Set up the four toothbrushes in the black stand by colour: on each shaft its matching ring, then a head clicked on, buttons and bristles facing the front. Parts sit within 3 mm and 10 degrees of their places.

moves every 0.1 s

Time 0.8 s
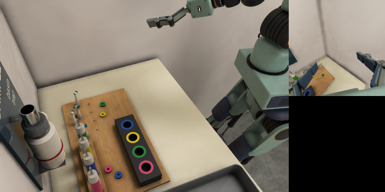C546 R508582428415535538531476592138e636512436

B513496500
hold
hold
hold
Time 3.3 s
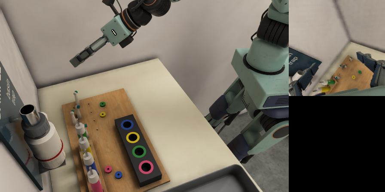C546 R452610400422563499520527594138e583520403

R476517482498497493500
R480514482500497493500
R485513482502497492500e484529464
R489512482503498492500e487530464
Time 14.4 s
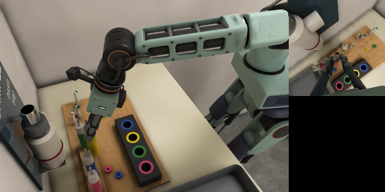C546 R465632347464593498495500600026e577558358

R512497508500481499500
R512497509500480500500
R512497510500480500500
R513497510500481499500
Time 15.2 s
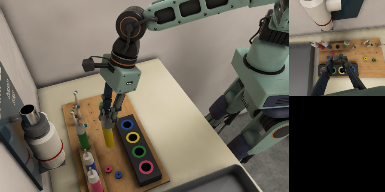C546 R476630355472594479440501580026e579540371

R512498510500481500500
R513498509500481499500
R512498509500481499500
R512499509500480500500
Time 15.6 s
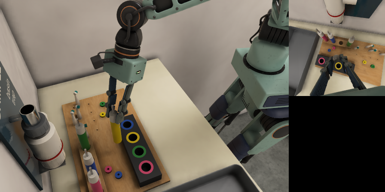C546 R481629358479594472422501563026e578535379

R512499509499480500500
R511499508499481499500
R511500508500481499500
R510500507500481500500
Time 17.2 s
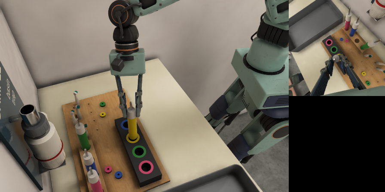C546 R492635367504593464400503496026e569534387

hold
hold
R500502500
R500504500
R500508500
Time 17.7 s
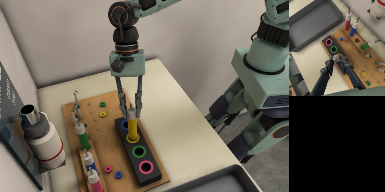C546 R492636367504593464400503496026e569535387

R500511500500500501500
R500514500
R500514500
R500512501
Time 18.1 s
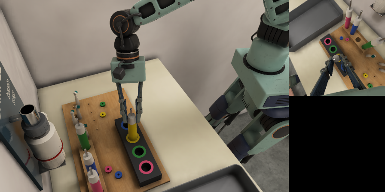C546 R492642366503593464400502496026e567536386

R500508501500501500514
hold
hold
hold
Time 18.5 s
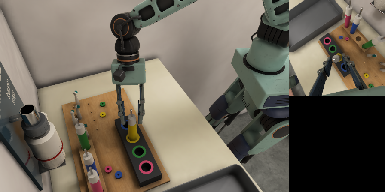C546 R492644367503593464400502497041e566537386

hold
hold
hold
R501491493500502500500
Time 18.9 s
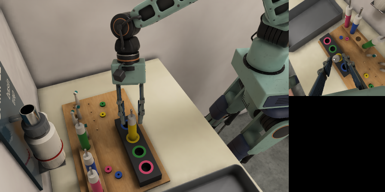C546 R492643366503593464400502497041e566537386

R501482485499505500500
R498476481498507501500
R490475481498508501500
R477476486498508501500
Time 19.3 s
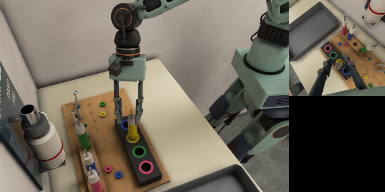C546 R489633358498592462400501508041e571534386

R464480492497509500500
R454485499497509501500
R449488502497508501500
R448491504497508501500
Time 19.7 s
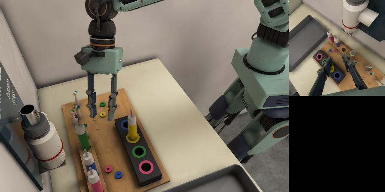C546 R469626358492591459402501520041e561541387

R450496505498508502500
R459501505498506502500
R471504503498505502500
R484507502
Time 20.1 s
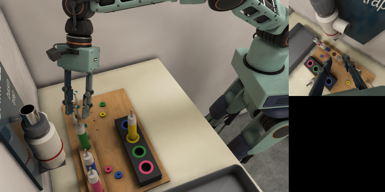C546 R454626360488590458404500528041e549552390

R495507500
hold
hold
R500500500
hold
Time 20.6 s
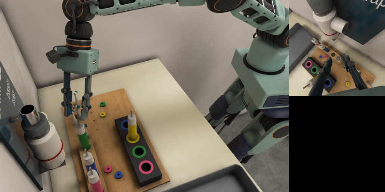C546 R452628360487590458404499529041e548553390

R500502500
R500510500
R501520501
R501529501e497510493
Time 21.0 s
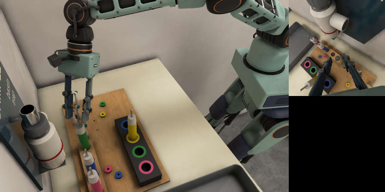C546 R452633360487590458404500529041e548554390

R500533500
R500528499
R500520500
R500509501
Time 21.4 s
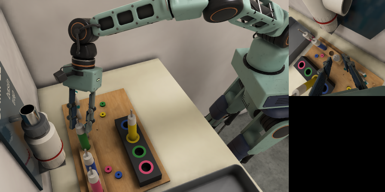C546 R453644360487590458404500529041e546558388

hold
hold
R500500500500500500476
hold
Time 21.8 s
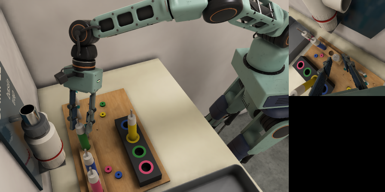C546 R453645360487590458404499529039e546559388

R500501500
hold
hold
hold
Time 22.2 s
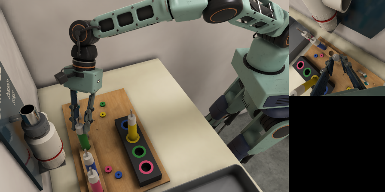C546 R452645360487590458404499529026e546559388

hold
hold
R500490500500503500500
R500479500500507500500
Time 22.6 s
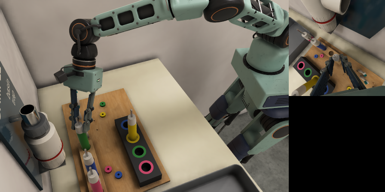C546 R452643360485590458405499532026e547558388

R504474499500511500500
R510478498500514500500
R515483496500517500500
R520486496500518499500
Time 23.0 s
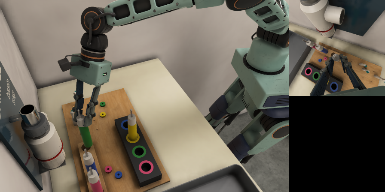C546 R458634359476589462415499553026e557548383

R523489496501518499500
R525491495501519500500
R529493494501520500500
R530495495500519500500
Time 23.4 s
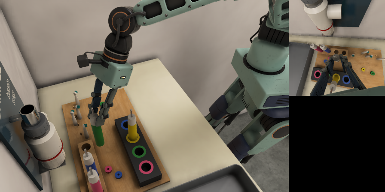C546 R469630357466589471434499575026e573539377

R530496495500519500500
R531497494500519499500
R531497493501520499500
R530498494501519500500e540503479
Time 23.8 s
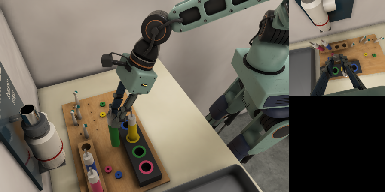C546 R481629355460589480455499589026e591535371

R529500494500519500500
R528501494500519500500
R525502495501518499500
R524503495501518499500
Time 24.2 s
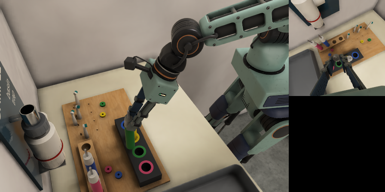C546 R493630352456589493482499598026e607539362

R519504496500515500500
R515506497500512500500
R508508498500507500500
R502510499
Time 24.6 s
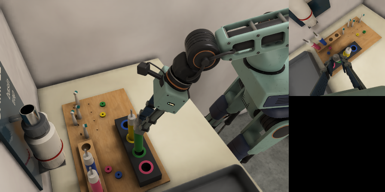C546 R500633351455589501500499600026e615546356

R500508500
R500505501
R500503500
hold
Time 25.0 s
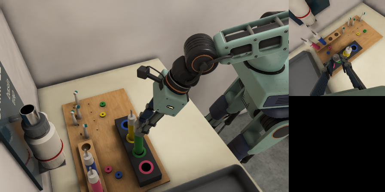C546 R500635351455589501500499600026e614546355

hold
hold
R501502500
R501504500
R501508500
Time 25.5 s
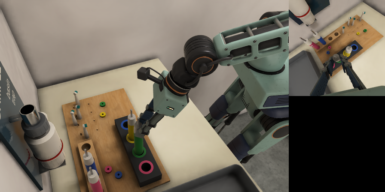C546 R500636351455589501500499600026e614547355

R501511500
R501513500
R500514500
R500512500
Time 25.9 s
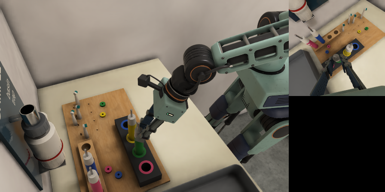C546 R500642351455590501500499600026e613548354

R500508500500500500514
R500503500
hold
hold
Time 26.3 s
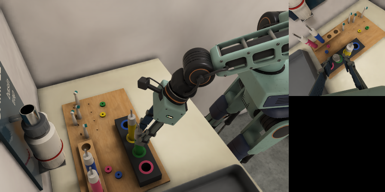C546 R500644351455589501500499600040e612549354

hold
hold
hold
R493491501500499500500
R486482501500498500500
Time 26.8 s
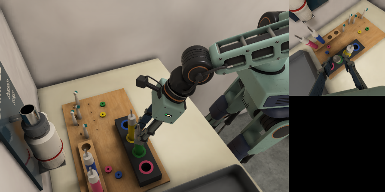C546 R498641351455589500499499600040e612548354

R478477498499498500500
R474477492500497500500
R472479481500497501500
R471483472500497501500
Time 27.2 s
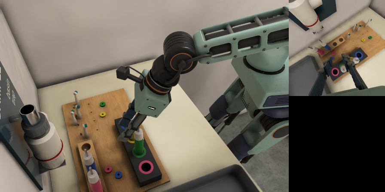C546 R487631345455589498495499600040e604548355

R471486463500497500500
R472489460499497500500
R475491458
R478494460499498501500
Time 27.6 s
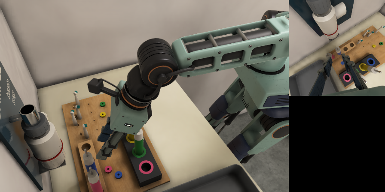C546 R475627328456590497492499600040e592557352

R482498465499497501500
R486500474
R493503486
R498506495
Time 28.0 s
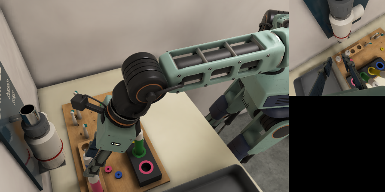C546 R470627319455589496490500599040e584563352

hold
R500501500
hold
hold
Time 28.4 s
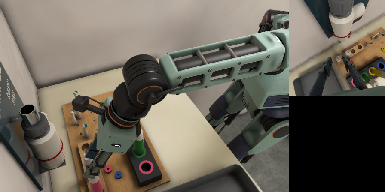C546 R470628319455589495490500599040e584563352

R501510500
R501521501
R500531500
R500533500
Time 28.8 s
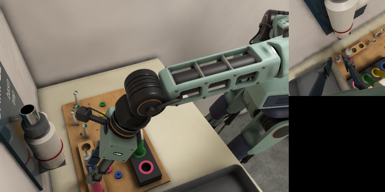C546 R470638319455589495490500599040e584566350

R500529500
R500519500500499500476
R500510501
R500504500
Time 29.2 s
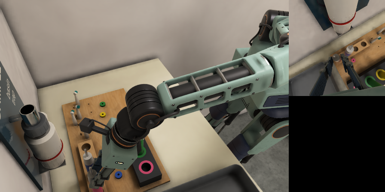C546 R470645319455589495489500599028e584570349

hold
hold
hold
hold
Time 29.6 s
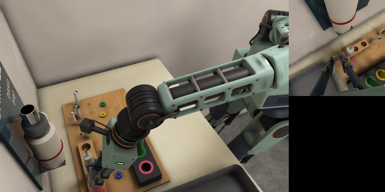C546 R470645319455589495489500599026e584570349

R499488500500499500500
R500477501500497500500
R507473505500495500500
R517477510500494500500
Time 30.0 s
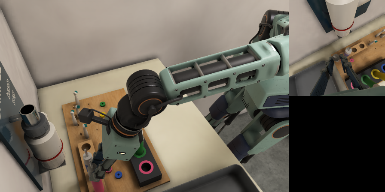C546 R473637320456589492483500599026e586565350

R527481514500493500500
R534485518501493500500
R539489521501493500500
R542492523501493500500
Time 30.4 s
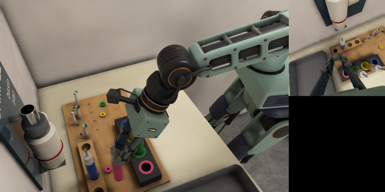C546 R488631328456589487472500596026e600550354

R541496522501493500500
R538499520501494499500
R533502517500495499500
R525504514500496499500
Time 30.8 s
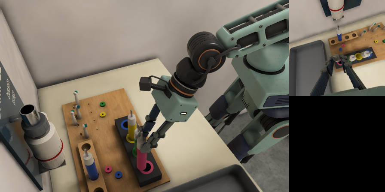C546 R504631336457589483464500593026e612537363

R513507508
R504509502501499500500
R500508500
R499505500
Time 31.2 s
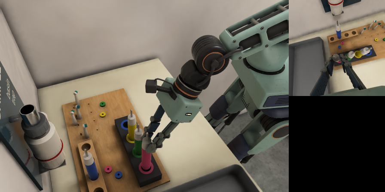C546 R506634338457589484462499593026e614536365

R500503500
hold
hold
hold
R500502500e499503498
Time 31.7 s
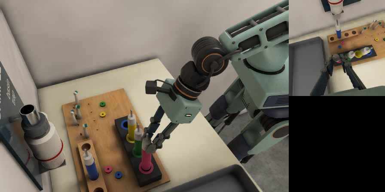C546 R506635338457589483462499593026e613536364

R499504500499500499500e498503498
R499507501e496502498
R500510501e496502498
R501514500e496503497
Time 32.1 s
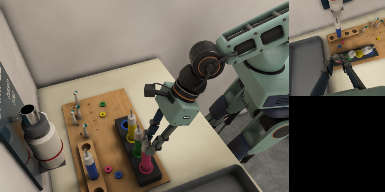C546 R505638338458589483462500593026e612537363

R500515499e495504497
R500511500e496503498
R500508500500500500514e497501499
hold
